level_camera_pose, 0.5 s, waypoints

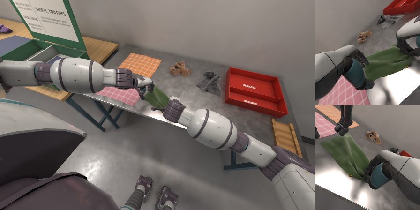R 94 650 371, 1 100 4, 34 -4 94, 0, tips 23 54 148, 29 73 152, 6 75 152. L -70 591 467, 2 100 2, -56 2 -83, 60, tips 22 -18 153, 30 -98 155, 6 -98 154. Base. Head 24 57. Camera 671, 0 84 54, 100 0 0
R524663343501600504534496594000t500500500i500500500m500500500 L482648367502600502444502417060t500500500i500500500m500500500 B500500500 E500500

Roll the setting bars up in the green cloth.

Rt501513496i500486496m500492499 L482646369502600502439502420060t500501500
